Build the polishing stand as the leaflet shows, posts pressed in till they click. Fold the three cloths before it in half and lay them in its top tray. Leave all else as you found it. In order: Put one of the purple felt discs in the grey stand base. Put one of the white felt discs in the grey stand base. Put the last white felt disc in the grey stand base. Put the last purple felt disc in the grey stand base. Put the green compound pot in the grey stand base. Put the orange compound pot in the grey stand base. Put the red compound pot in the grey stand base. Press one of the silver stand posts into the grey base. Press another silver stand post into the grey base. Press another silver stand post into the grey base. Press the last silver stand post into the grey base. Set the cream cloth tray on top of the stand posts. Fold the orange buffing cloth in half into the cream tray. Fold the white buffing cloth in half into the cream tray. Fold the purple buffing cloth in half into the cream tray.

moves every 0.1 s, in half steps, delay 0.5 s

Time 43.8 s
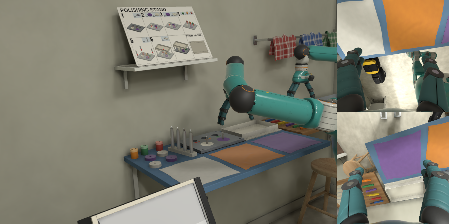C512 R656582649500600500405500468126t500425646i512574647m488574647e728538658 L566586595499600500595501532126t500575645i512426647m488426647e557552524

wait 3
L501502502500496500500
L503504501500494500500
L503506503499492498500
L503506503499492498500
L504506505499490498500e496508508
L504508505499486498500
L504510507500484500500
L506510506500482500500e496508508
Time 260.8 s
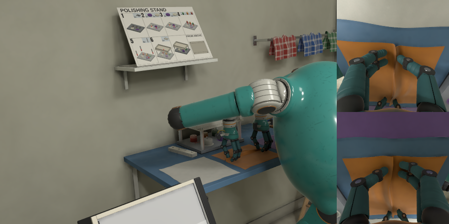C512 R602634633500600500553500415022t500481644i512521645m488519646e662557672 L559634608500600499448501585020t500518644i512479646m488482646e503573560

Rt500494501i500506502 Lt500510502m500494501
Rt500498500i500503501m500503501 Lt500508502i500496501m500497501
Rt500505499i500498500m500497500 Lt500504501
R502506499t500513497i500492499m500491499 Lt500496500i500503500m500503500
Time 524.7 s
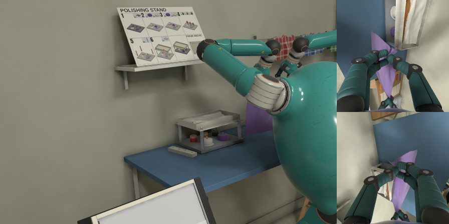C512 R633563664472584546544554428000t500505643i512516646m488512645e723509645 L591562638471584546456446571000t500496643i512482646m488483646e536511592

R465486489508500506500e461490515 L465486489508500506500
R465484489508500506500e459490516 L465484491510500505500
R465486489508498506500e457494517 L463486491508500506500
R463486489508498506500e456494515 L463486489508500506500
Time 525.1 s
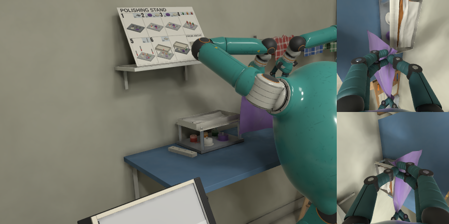C512 R625560662469580551542560432000t500505643i512516646m488512645e716505648 L584559636469581550458441569000t500496643i512482646m488483646e531510586

R463486489508500506500e455490511 L463486489508500506500
R465486489508500506500e456484502 L465486489508500506500
R465484489508500506500e458480500 L465484491508500506500
R465486491508500506500 L463486491508498506500
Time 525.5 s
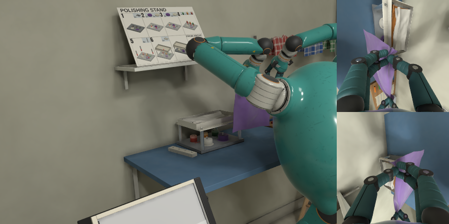C512 R617556659465575556540566436000t500505643i512516646m488512645e705502652 L575555633465575556461434564000t500496643i512482646m488483646e524508579

R463486491510500505500 L463486491508498506500
R464486493511500507500 L464486493510500505500
R463484496511500507500 L463486496511500507500
R464484500513500508500 L465484501513500508500
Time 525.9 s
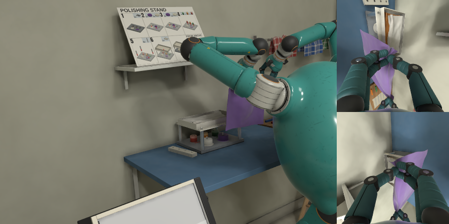C512 R610553658463570560537571440000t500505643i512516646m488512645e698500654 L568552631463571560463429560000t500496643i512482646m488484646e519508573

R465484503514500510500 L466484505514500510500
R466484505514500510500 L467486507516500509500
R465484508516500509500 L465486508516500509500
R465484508516500509500 L465486508516500509500
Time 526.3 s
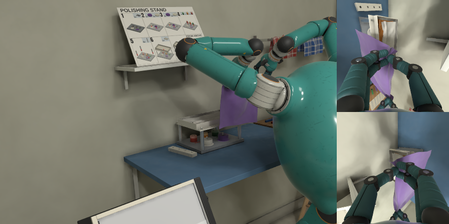C512 R602549656460564565534576445000t500505643i512516646m488512645e688496653 L560549630460565565466424555000t500496643i512482646m488484646e514509566

R467484507516498509500 L465486508516500509500
R466486512517498511500 L466486512516500509500
R467488515517500511500e469498496 L467488515516500509500
R470492517517500511500 L470492519518500511500
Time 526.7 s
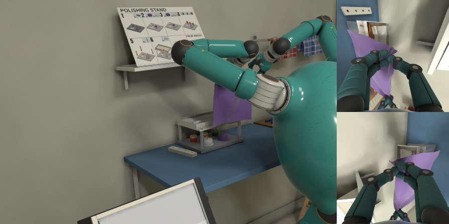C512 R594546657456555571529583453000t500505643i512516646m488512645e680494653 L553545630456555571471416547000t500496643i512482646m488484646e510511560

R475494519518500511500 L475496519518500511500
R480498522518500511500 L480500522518502511500
R481502525517500511500 L481504525518502511500
R480504528517500511500 L480504528519500513500e497518510
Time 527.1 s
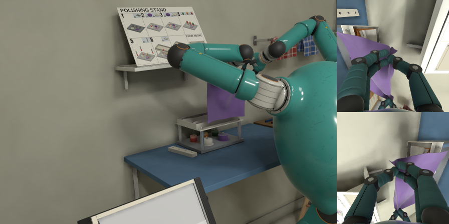C512 R586542659452543577523590464000t500505643i512516646m488512645e673494653 L545542632452543577477410537000t500496643i512482646m488484646e507514554

R480502528518500511500 L481504530517500511500
R481504530516500509500 L481504530513500508500
R479502532511500507500 L479504530511500507500
R479506532508500506500e490510508 L479506532508500506500
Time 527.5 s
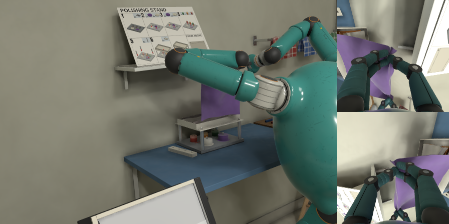C512 R581540663450529582515596476000t500505643i512516646m488512645e667495653 L539541637450529582485404524000t500496643i512482646m488484646e504518553

R479506532506500504500 L478508535508500504500
R477506533506500504500 L480506534508500504500
R478508535505500502500 L480508534e503494508
R480506534 L480508534503500501500e513464506
